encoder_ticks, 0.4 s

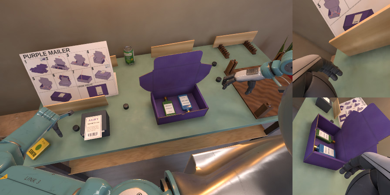R joints 54 71 -62 117 78 -48 -15, 436 -260 952, 7 -5 -100, 57 82 0, 83, tips 15 -2 125, 22 96 125, 5 96 125. L joints 73 70 -102 72 45 -43 75, 470 618 844, -9 11 -99, -72 -69 -1, 87, tips 15 4 124, 21 -98 126, 4 -98 125. Torso joints 350. Base. Camera 71 215 1517, 58 -9 -81, -19 -98 -4
2664,2852,1342,3379,2934,1497,1875,83,15,-2,125,22,96,125,5,96,125,2877,2847,883,2870,2558,1555,2907,87,15,4,124,21,-98,126,4,-98,125,350,0,0,2048

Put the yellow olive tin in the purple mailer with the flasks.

2665,2853,1342,3379,2934,1496,1875,83,15,-3,125,22,96,125,5,96,125,2945,2982,898,2956,2625,1548,2755,92,15,7,124,21,-100,125,4,-99,125,349,0,0,2048
